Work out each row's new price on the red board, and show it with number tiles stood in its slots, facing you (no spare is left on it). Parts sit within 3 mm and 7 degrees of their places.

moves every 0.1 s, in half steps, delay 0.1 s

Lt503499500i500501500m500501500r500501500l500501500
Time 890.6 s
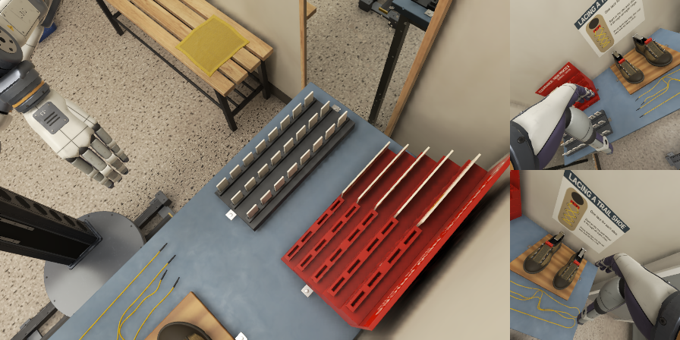C567 R370635218500600500572500431096t515488623i521606624m504606625r487607622l472604602e286608188 L409644315500600500428500569096t515512623i521394624m504394625r487393622l472396602e370632403

Lt499491501i501500500m500514501r500509502l500508504
Lt497481503i501512503r499514503l497512506
Lt496468503i500514503m500514501r496514502l497512505
Lt498471501m500514499r496514501l497512504
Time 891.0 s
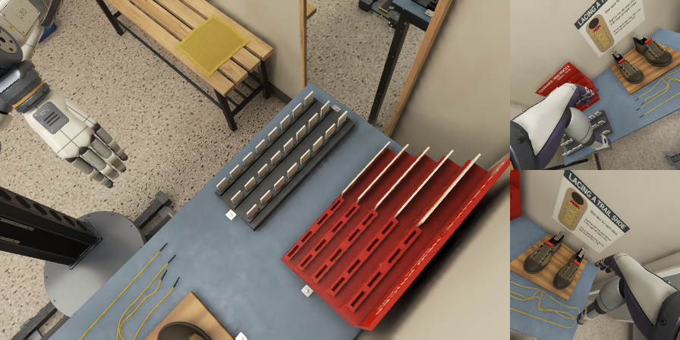C567 R370635218500600500572500431096t515488623i521606624m504606625r487607622l472604602e286608188 L409644315500600500428500569074t513495626i522404627m504407626r486406624l469407608e370632403

Lt501471499i500508501m500513499r498514500l498513504
Lt503474497i500507500m500512499r500514500l499513503
Lt503481497i500506500m500508500r501514499l499513502
Li500505500m500505500r502513498l501513501
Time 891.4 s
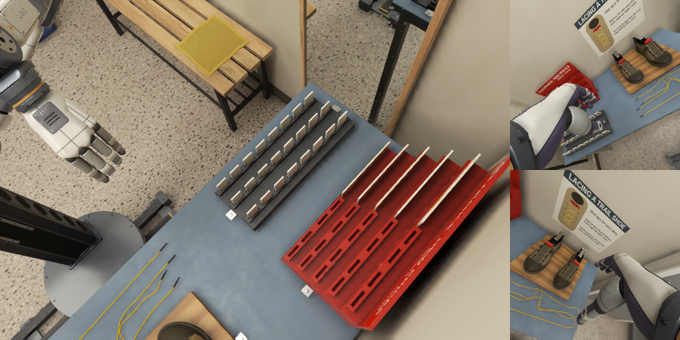C567 R370635218500600500572500431096t515488623i521606624m504606625r487607622l472604602e286608188 L409644315500600500428500569028t515461624i521414627m504422625r484423624l468423612e370632403

Li500505500r502513497l502512500
Lr502513497l504511499
Li500504499r502512496l504511499
Li500503499r502512495l505511498
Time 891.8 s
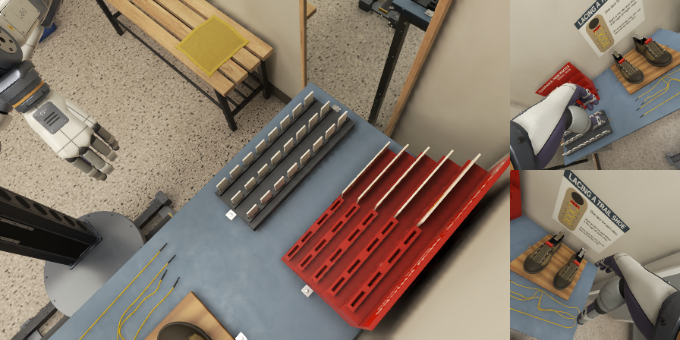C567 R370635218500600500572500431096t515488623i521606624m504606625r487607622l472604602e286608188 L409644315500600500428500569020t516457623i521419627m504424625r487439620l471437611e370632403

Li500503499r502512495l504511497
Li500504499r501511494l504510497 B500504497
Lr501511493l504510496 B500515490
Lr501510493l504510495 B500531480
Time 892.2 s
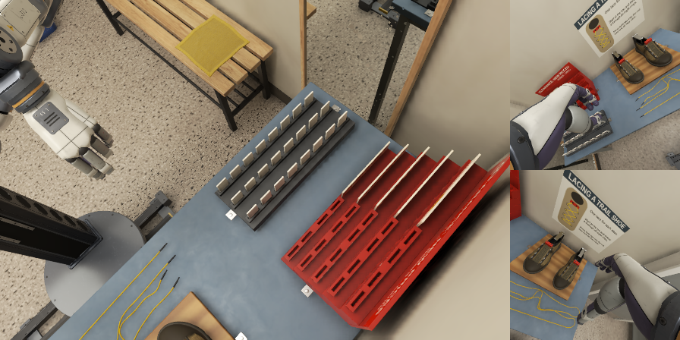C567 R370635218500600500572500430096t515488623i521606624m504606625r487607622l472604602e286608188 L409643314500600500428500570018t516457623i521423626m504424625r488452614l475449608e370632403

Lr502510492l504510495 B500545471
Lr502509492l504509494 B499555465
Lr502509492l504508494 B497559462
Lr501508491 B496559461
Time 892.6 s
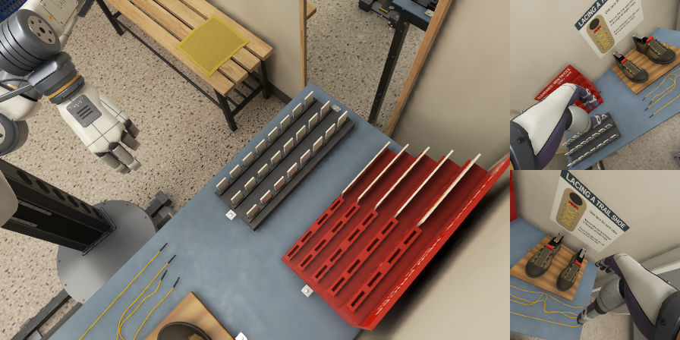C567 R377635226500600500564500423096t515488623i521606624m504606625r487607622l472604602e290608205 L427644318500600500436500577017t516457623i521424626m504424625r491465603l480462601e397631410

Lr501508491l503504496 B495553464
Lr500507491l502502496 B494545470
Lr500505492l502501497 B494532478
Lr500503494l502501497 B497516488
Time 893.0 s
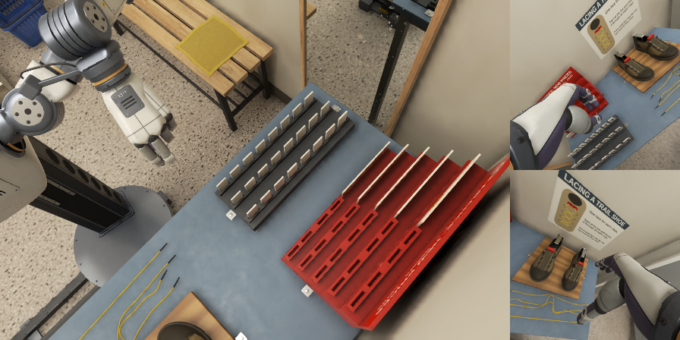C567 R383635233500600500557500418096t515488623i521606624m504606625r487607622l472604602e293608221 L440644321499600500443500582017t516457623i521424626m504424625r491473593l481467595e418631414

Lr500501495l503501497
Lr500501495l503501497
Lr500500495l503501497
Lr500500496l502501497
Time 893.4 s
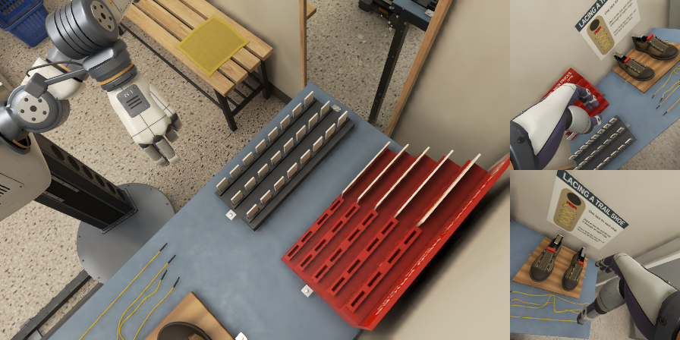C567 R381635232500600500556500417096t515488623i521606624m504606625r487607622l472604602e294608221 L440643319500600500444500583018t516457623i521424626m504424625r491474588l481469592e420632414

Lr500500496l502500497
Lr500500496l502500497
Lr500499496l503500497
Lr500499496l503501496
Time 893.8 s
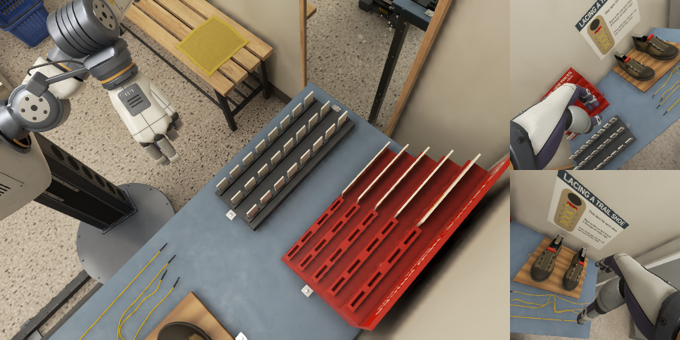C567 R382635233500600500556500417096t515488623i521606624m504606625r487607622l472604602e293608221 L440644320500600500444500583018t516457623i521424626m504424625r492474582l481470588e420632414

Lr500499496l503500496
Lr500499496l502500496
Lr500499496l502500496
R500490500e500490500 L500490500r499499496l502500496e500490500
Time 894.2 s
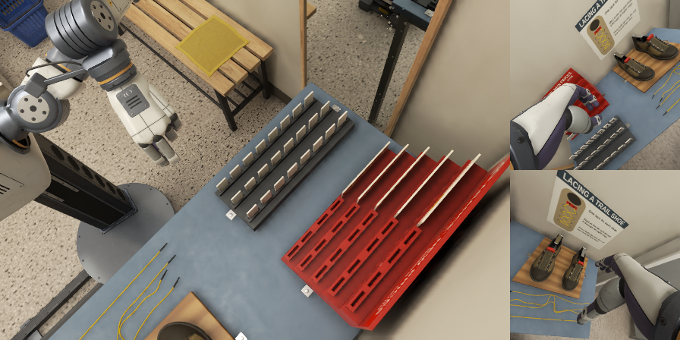C567 R382635233500600500556500417096t515488623i521606624m504606625r487607622l472604602e293608221 L440644320500600500444500583018t516457623i521424626m504424625r492473577l482470583e420632414

R500474498e500474500 L500474500r499499497l502500496e500474500
R500458500e500458500 L500458500r499498497l502500496e500458500
R498450502e500452502 L498450500r500498497l502500496e500452498
R500448502e500452502 L500448500r500498497l502500496e500450498
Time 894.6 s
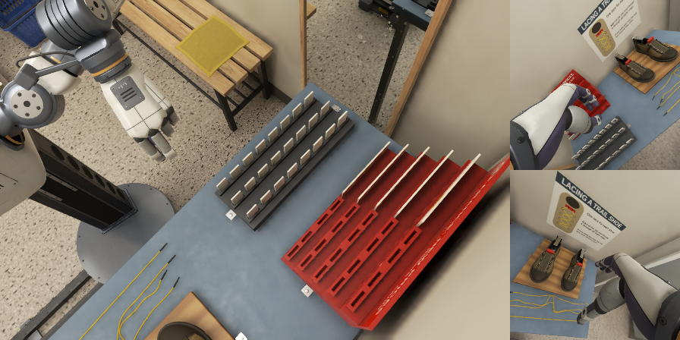C567 R382627233500600500556500417096t515488623i521606624m504606625r487607622l472604602e293601221 L440635320500600500444500583018t516457623i521424626m504424625r491471572l481471579e420624414

R500456500e500458500 L500456500r500498497l502500496e500456500
R500468500e500462496 L500466500r499498497l502500496e500464502
R500486498 Lr499498497l502499496e500482502
Ll502499496
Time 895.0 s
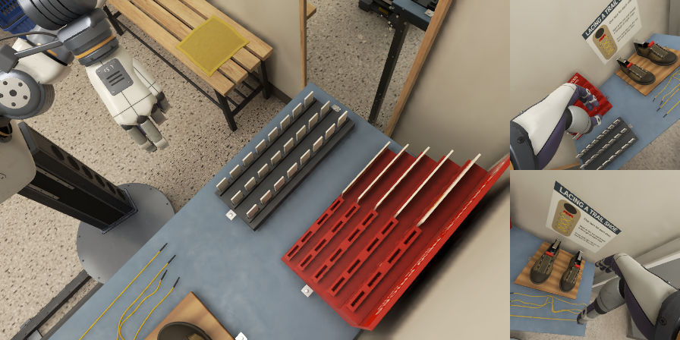C567 R382620233500600500556500417096t515488623i521606624m504606625r487607622l472604602e293593221 L440629320500600500444500583018t516457623i521424626m504424625r491468568l482471575e420617414

Ll501499496
L502498500l501499496
Ll501499496
Ll501499496
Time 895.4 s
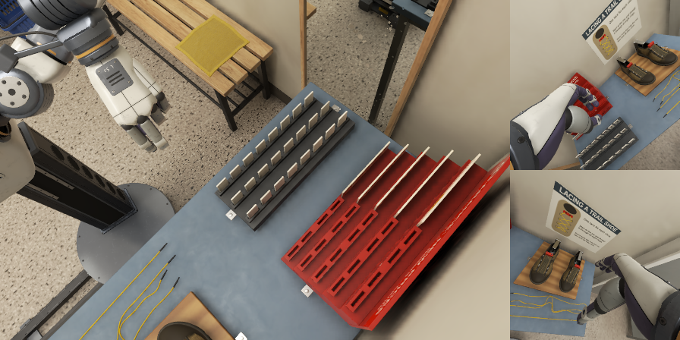C567 R382621233500600500556500417096t515488623i521606624m504606625r487607622l472604602e293594221 L440629320500600500444500583018t516457623i521424626m504424625r491467567l481470571e420617414

L500500496500502500500l501499496
L502502490500506498500
L503506480498510498500l501498497
L505508468498514496500l501498497e529514481
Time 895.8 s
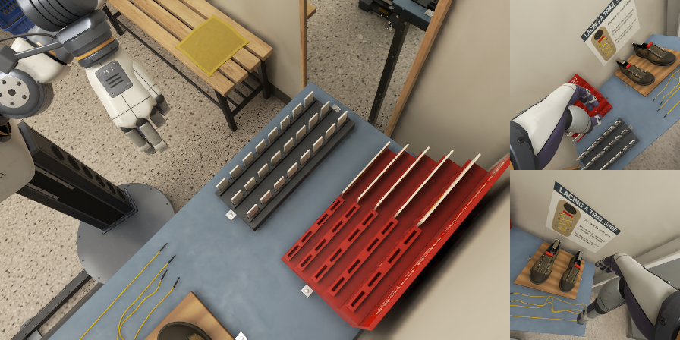C567 R382620233500600500556500417096t515488623i521606624m504606625r487607622l472604602e293594221 L440629318501600500447501585018t516457623i521424626m504425625r491467567l481469567e421617413

L508512458496520496500l501498497e541522468
L510516448494524496500l501498497e546532466
L509520444490528494500e548542458
L509522440488530495500e550554456
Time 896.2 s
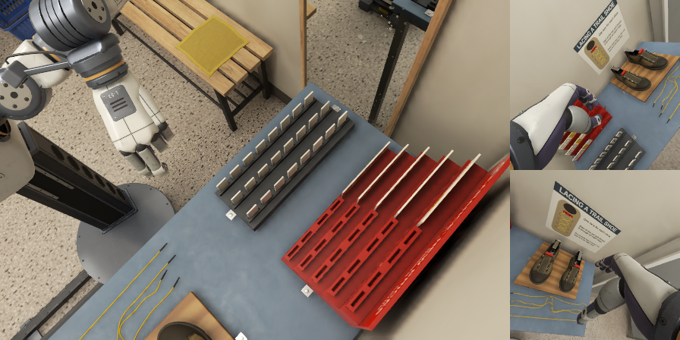C567 R382620233500600500556500417096t515488623i521606624m504606625r487607622l472604602e293594221 L442632307504600495462506592018t516457623i521424626m504425625r491467567l480466563e431624406

L513526437484528497500l501500499e548566454
L517532439482526497500e542582456
L519538443478526497500e538596454
Re500504500 L526544449474522499500e524610459
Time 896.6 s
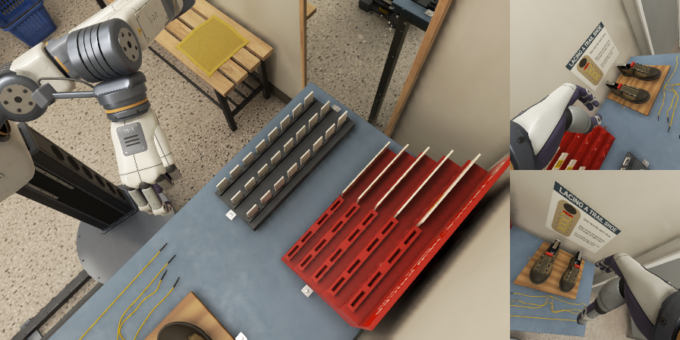C567 R382620233500600500556500417096t515488623i521606624m504606625r487607622l472604602e293593221 L445638296504599484479517596017t516457623i521424626m504425625r491467567l480466563e438634399

L536550458472514501500e509618470
L547560472472506501500e493624474
R500500502 L551568488474500501500e477626483
L560578505476492501500e460624496
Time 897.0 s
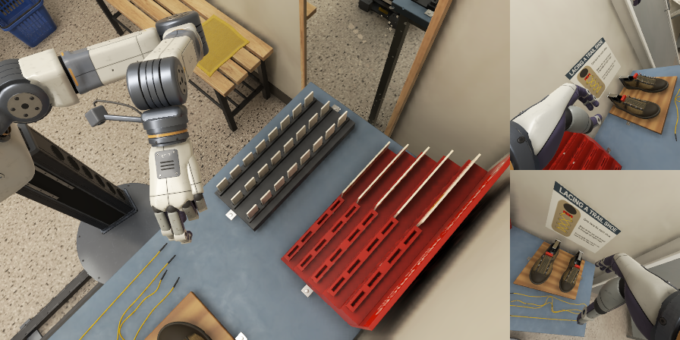C567 R382621233500600500556500417096t515488623i521606624m504606625r487607622l472604602e294594221 L454651287501593462488537592017t516457623i521424626m504425625r491467567l480467562e439665391

L567588523478486501500e442618509
L568598543484480501500e429610517
L565602561490474498500e419594524
L559606575494470498500e411580528
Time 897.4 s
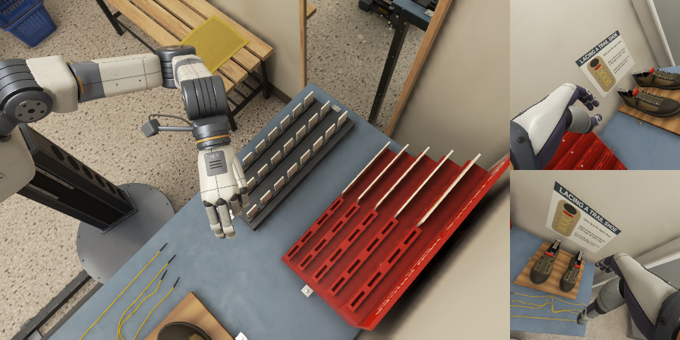C567 R382620233500600500556500417096t515488623i521606624m504606625r487607622l472604602e294594221 L469671295506587451475549584017t516457623i521424626m504425625r491467567l480467562e425688394

L554608590500468498500e405568532
L544602598504470498500e409550532
L535600605508472498500
L525588601510474500500
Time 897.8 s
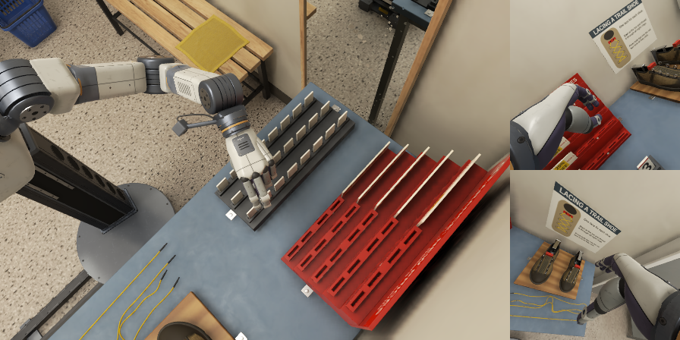C567 R382620233500600500556500417096t515488623i521606624m504606625r487607622l472604602e294594221 L479693315518588455458548577017t516457623i521424626m504425625r491467567l480467562e405700400

L514574593510476500500
L508560580510480500500
L505544564510484498500
L502528542508490498500
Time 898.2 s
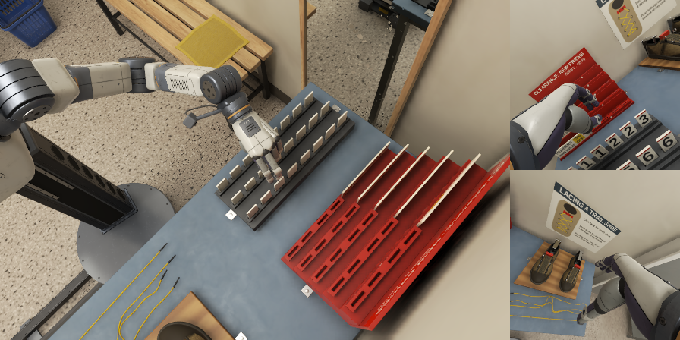C567 R382620233500600500556500417096t515488623i521606624m504606625r487607622l472604602e294594221 L481705331524590463448544573017t516457623i521425626m504425625r491467567l480467562e394703404

L501514520504496500500
hold
L500502500
hold
hold
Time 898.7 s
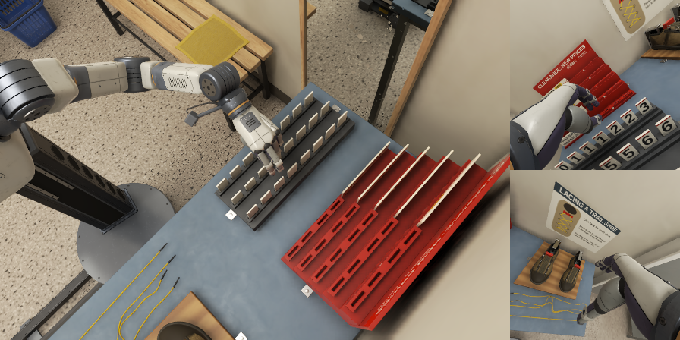C567 R382620233500600500556500417096t515488623i521606624m504606625r487607622l472604602e294594221 L481708336525591466446542573017t516457623i521425626m504425625r491467567l480467562e390704405

L502502498t500499500
L504508498
L510530494
L512552491
L512570491
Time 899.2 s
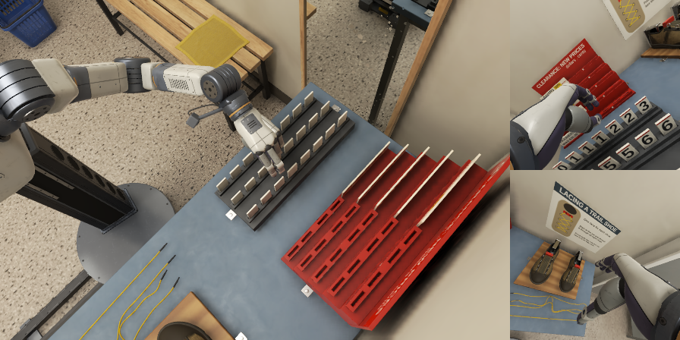C567 R382620233500600500556500417096t515488623i521606624m504606625r487607622l472604602e294594221 L483712335525591466446542573017t516456623i521425626m504425625r491467567l480467562e390705403

L508576496
L504566498
L502548500
L500530500
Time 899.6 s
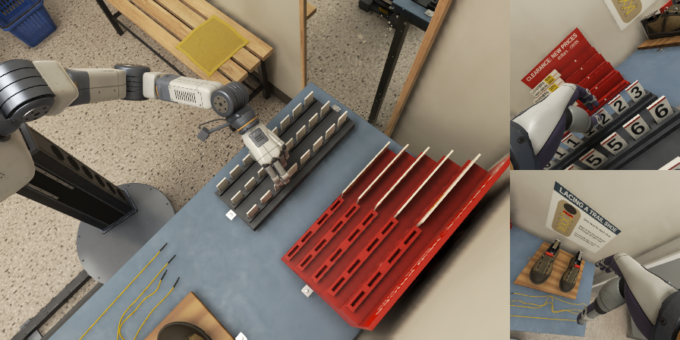C567 R382620233500600500556500417096t515488623i521606624m504606625r487607622l472604602e294594221 L484725334525591466446542573017t516456623i521425626m504425625r491467567l480467562e388708401

L500518500
L500506500
hold
hold
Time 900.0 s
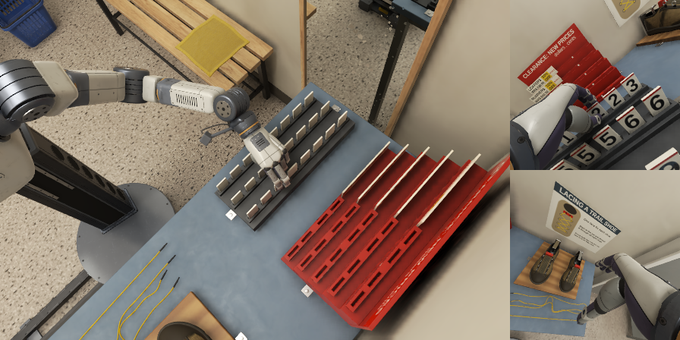C567 R382620233500600500556500417096t515488623i521606624m504606625r487607622l472604602e294594221 L484730334525591466446542573017t516456623i521425626m504425625r491467567l480467562e387709400

Lt502488495i500502501m499503501
Li501502501
Lt502489495i501502501
Lt502493496i501502500m500503500
Lt501495497i500502501m500503501
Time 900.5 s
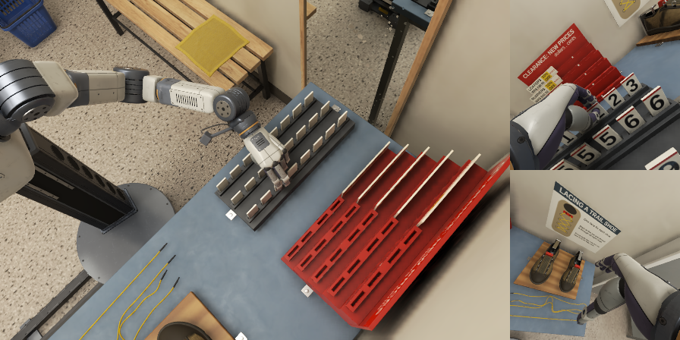C567 R382620233500600500556500417096t515488623i521606624m504606625r487607622l472604602e294594221 L484730334525591466446542573003t518445618i522426627m503427626r491467567l480467562e387709400

Li500502500
Lt501496497m500503501
Lt502495496
Li501502501m500503501
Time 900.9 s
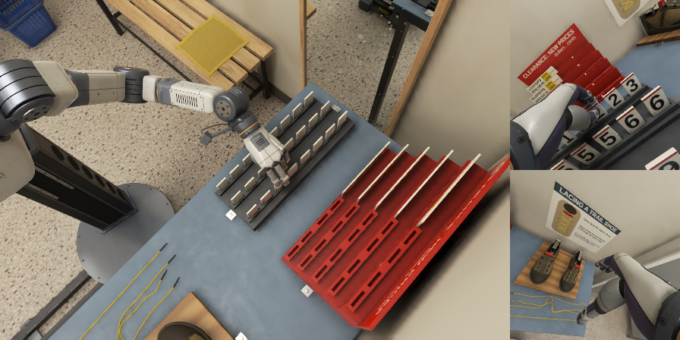C567 R382620233500600500556500417096t515488623i521606624m504606625r487607622l472604602e294594221 L484730334525591466446542573000t519441616i522427627m503430628r491467567l480467562e387709400

Lt501496496
Lt500497498i500503500
Lt499498500m500504500
L500500500
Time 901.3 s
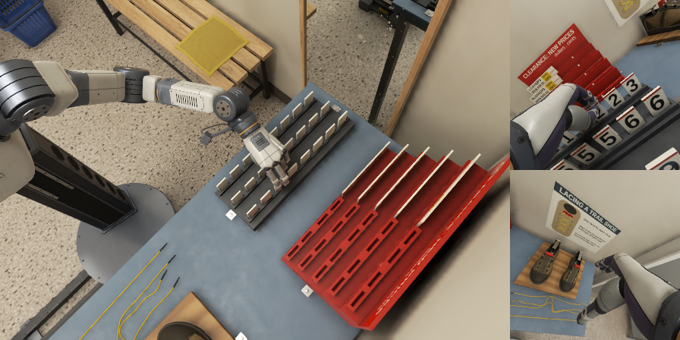C567 R382620233500600500556500417096t515488623i521606624m504606625r487607622l472604602e294594221 L484730334525591466446542573000t520440614i523426628m503431629r491467567l480467562e387709400

L500490500
L500476500
L508466498
L518466493
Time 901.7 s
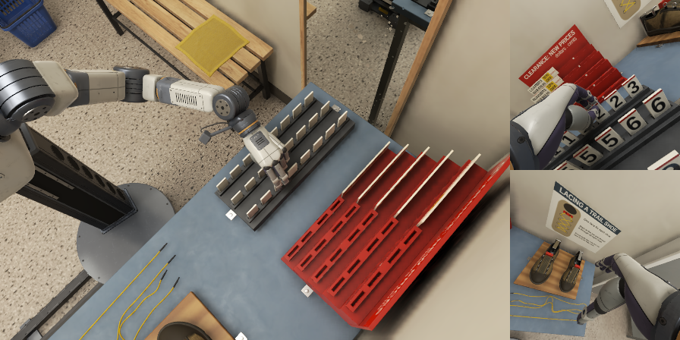C567 R382620233500600500556500417096t515488623i521606624m504606625r487607622l472604602e294594221 L484727334525591466446542573000t520440615i523427628m503432629r491467567l480467562e388708401

L545472484
L571484477
L591494472
L599506469
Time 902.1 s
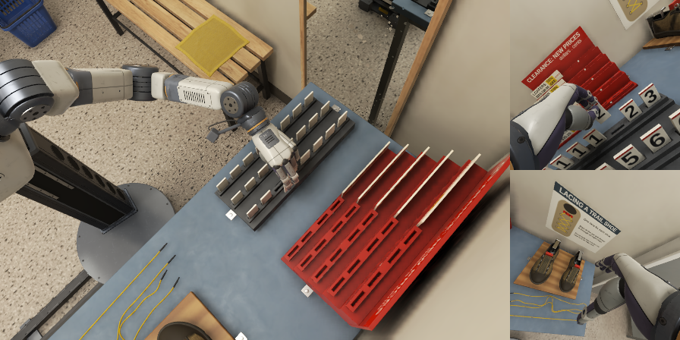C567 R382620233500600500556500417096t515488623i521606624m504606625r487607622l472604602e294594221 L495722330525591466446542573000t520440615i523427628m503432629r491467567l480467562e402705397

L597516468
L587522468
L567526473
L545528480
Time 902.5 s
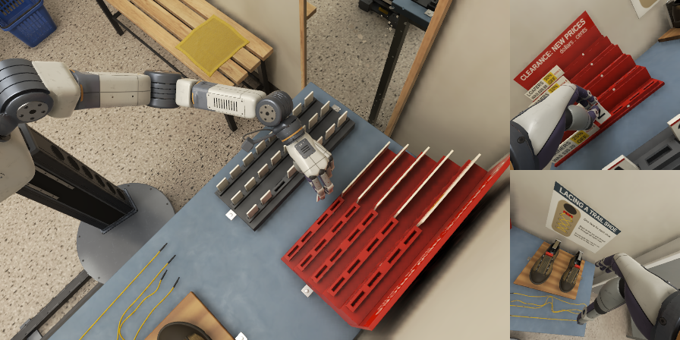C567 R382620233500600500556500417096t515488623i521606624m504606625r487607622l472604602e294594221 L513725324525591466446542573000t520440615i523427628m503432629r491467567l480467562e415702388

L525524487
L514516491
L504510496
hold
